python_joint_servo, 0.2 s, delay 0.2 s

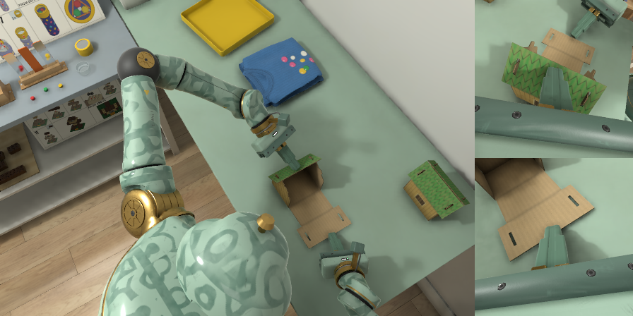R joints 50 38 -67 125 45 -55 -145, 456 6 15, 41 71 -58, 86 -50 0, 0. L joints -37 119 23 114 -13 38 -116, 481 208 108, 13 -82 -56, -99 -15 -1, 0. Torso joints 197. Base. Camera 136 -85 1058, 22 38 -90, 81 -59 -5
right.servo_j([0.876, 0.662, -1.178, 2.182, 0.794, -0.958, -2.539])
right.gripper.move(0.000)
left.servo_j([-0.640, 2.084, 0.397, 1.984, -0.219, 0.662, -2.033])
left.gripper.move(0.000)
torso.move(0.197)
base.move(0.000, 0.000, 0.000)

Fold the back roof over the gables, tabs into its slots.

right.servo_j([0.904, 0.649, -1.173, 2.198, 0.820, -0.997, -2.511])
left.servo_j([-0.652, 2.091, 0.399, 1.983, -0.219, 0.654, -2.034])
